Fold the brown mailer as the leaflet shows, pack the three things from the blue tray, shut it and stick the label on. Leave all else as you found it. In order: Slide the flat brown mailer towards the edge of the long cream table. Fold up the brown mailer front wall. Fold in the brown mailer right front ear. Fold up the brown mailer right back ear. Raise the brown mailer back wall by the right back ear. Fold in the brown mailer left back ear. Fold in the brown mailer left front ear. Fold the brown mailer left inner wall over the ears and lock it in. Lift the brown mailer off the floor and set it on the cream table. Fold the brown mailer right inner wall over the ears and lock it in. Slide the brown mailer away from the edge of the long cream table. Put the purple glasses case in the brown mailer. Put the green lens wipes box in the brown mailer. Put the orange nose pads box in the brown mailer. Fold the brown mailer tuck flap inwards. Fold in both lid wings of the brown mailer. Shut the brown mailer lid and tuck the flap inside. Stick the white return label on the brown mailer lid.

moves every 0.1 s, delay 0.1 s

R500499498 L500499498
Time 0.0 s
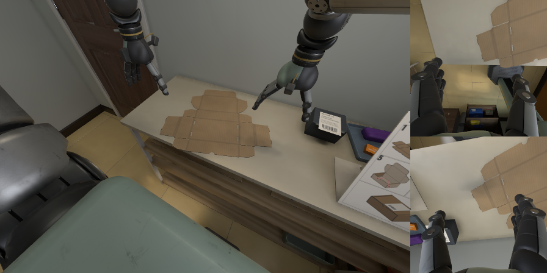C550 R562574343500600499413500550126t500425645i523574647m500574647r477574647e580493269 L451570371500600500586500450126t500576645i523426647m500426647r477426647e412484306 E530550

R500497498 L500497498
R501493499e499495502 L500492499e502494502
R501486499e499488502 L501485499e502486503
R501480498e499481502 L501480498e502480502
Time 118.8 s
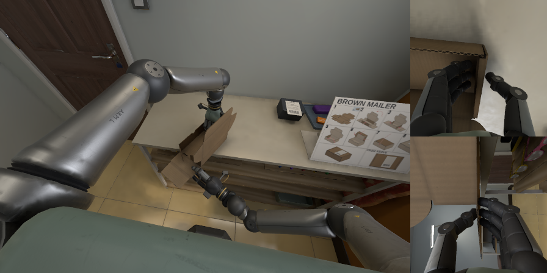C552 R489657325424497565501600506000t500492644i523507645m500507645r477506645e602614266 L515649383503600498563500578025t500522645i523479646m500480647r477479647e467547330 E510552

Rm500491496r500488494 Lt500494500i500504500m500505500r500505500
Lt500494500i500504500m500505500r500505500
Lt500494500i500504500m500505500r500505500
Lt500494500i500504500m500505500r500505500
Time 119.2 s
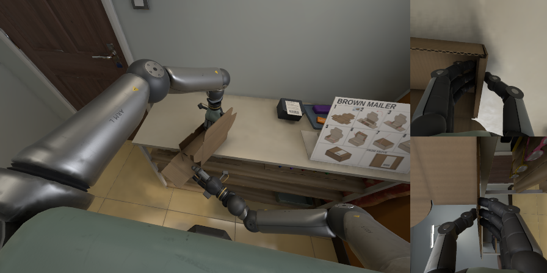C552 R489657325424497565501600506000t500492644i523507645m500507645r477506645e602614266 L515648383503600498563500578012t500516645i523484646m500486647r477485647e467547330 E510552

Lt500499500i500504500m500505500r500506500
Li500505500m500500499r500501499
Lt500500499i500505500m500500499r500500499
Li500505500
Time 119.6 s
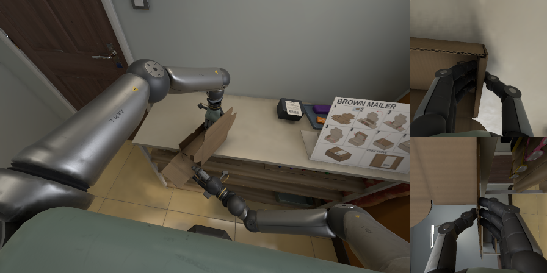C552 R489657325424497565501600506000t500492644i523507645m500507645r477506645e602614266 L515648383503600498563500578008t500514646i523489647m500489647r477488647e467547330 E510552

Lt500493497i500501499m500503499r500504499
Lt500485494i500505497m500507498r500508498
Lt500479490i500509495m500511496r500512496
Lt500478489i500511495m500511496r500512495
hold
Li500510496
Lt500480490
hold
R500499499499500501500
R500498500494500505500
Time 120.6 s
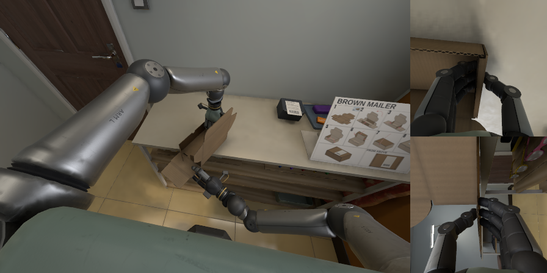C552 R489657325424497565501600506000t500492644i523507645m500507645r477506645e602614266 L515648382503600498563500578004t500512645i523490646m500490646r477490647e467547330 E510552

R500496500489500509500
R500495500487500511500
R500495499487500510500
R499498499496500503500i500488494r500486493
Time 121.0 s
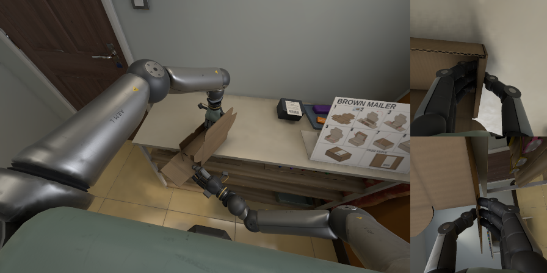C552 R489656326424497565489599492000t500492644i523506645m500507645r477507646e603614264 L515648383503600498563500578004t500512645i523490646m500490646r477490647e467547330 E510552

R499502500506501495500
R499503500511500491500
R499502499511500491500
R499500499507500495500
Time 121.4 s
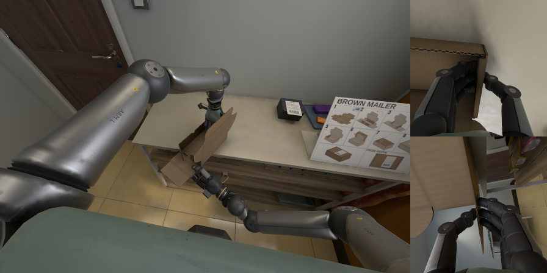C552 R489657325424498565493600495000t500491644i523506645m500507645r477507646e603614265 L515648383503600498563500578004t500512645i523490646m500490646r477490646e468547330 E510552

R499500499503500498500
hold
hold
R501499498t500513494i500491496m500493497r500489495
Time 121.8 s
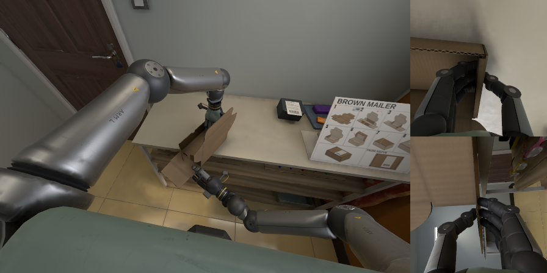C552 R489657325424497565497600502000t500491644i523506645m500507645r477507646e602614265 L515648383503600498563500578004t500512645i523490646m500490646r477490646e467547330 E510552

R505499495t500505498i500497498m500498499r500496498
R516500485t500499500i500501500m500501500r500501500
R528500474e523492487
R538499469496501502500t500499500m500501500r500501500e530488481
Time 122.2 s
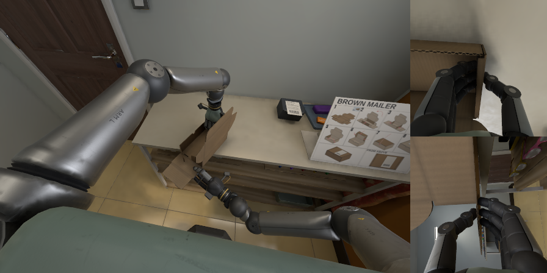C552 R492657323424497565498600502000t500490645i523508645m500508645r477508646e605613263 L515649382503600497563500578004t500512645i523489646m500490646r477491646e468547330 E510552

R543496472492503504500i500500499r500501500e533485477 Li500514494m500511495r500509496
R547491477487506507500t500497500i500503500m500503500r500503500e535480474
R547487484482508509500t500493500i500508501m500508501r500507501e535475474
R548485487479509511500t500491500i500510501m500510501r500509500e536470473 Li500512495
